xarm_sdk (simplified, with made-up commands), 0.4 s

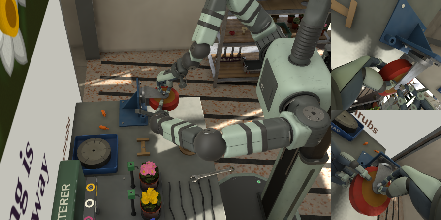R 471 -167 122, 0 0 -100, 93 -38 0, 2, tips 15 29 105, 13 49 105, 5 37 53, -8 36 47. L 482 -126 84, -16 -99 4, 2 4 100, 29, tips 13 -19 104, 20 -60 105, 6 -61 105, -8 -36 47. Base. Camera 524 860 1082, -4 -69 -72, -100 4 2
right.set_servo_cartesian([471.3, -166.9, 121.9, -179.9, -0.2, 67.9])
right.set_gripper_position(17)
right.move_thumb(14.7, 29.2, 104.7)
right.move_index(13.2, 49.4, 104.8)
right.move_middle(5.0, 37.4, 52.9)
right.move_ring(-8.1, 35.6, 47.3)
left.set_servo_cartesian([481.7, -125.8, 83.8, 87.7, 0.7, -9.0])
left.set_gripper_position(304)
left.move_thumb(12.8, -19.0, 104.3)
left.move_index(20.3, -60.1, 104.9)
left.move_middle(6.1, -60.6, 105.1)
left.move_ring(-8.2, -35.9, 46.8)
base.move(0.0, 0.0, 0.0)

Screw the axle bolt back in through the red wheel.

right.set_servo_cartesian([471.5, -166.8, 121.1, -180.1, -0.3, 18.2])
right.set_gripper_position(0)
right.move_thumb(14.5, 42.8, 99.6)
right.move_index(15.2, 36.6, 100.8)
right.move_middle(5.0, 37.4, 53.5)
right.move_ring(-8.1, 35.7, 47.4)
left.set_servo_cartesian([481.7, -125.3, 84.9, 87.4, 0.7, -9.0])
left.set_gripper_position(144)
left.move_thumb(17.4, -53.1, 90.2)
left.move_index(17.5, -39.6, 98.1)
left.move_middle(4.2, -43.6, 98.9)
left.move_ring(-8.2, -35.1, 47.5)
base.move(-0.1, 0.1, 0.0)
